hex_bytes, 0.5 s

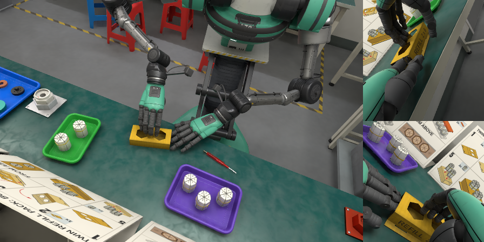R -16 635 520, -2 96 -26, -6 -26 -96, 60, tips 15 9 124, 21 85 126, 4 84 125, -12 85 122, -27 87 109. L 112 704 517, -19 97 -11, 89 22 40, 30, tips 55 -104 74, 27 -145 95, 5 -153 102, -18 -145 97, -40 -120 88. Base. Camera 1470, 8 75 65, 99 -11 0

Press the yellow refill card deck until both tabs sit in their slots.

7FF7FE8068008008005FB8008008008008008008008008008008008008008008007F07F1713800800800E79800800800800800800801818812800800800800800800800800800
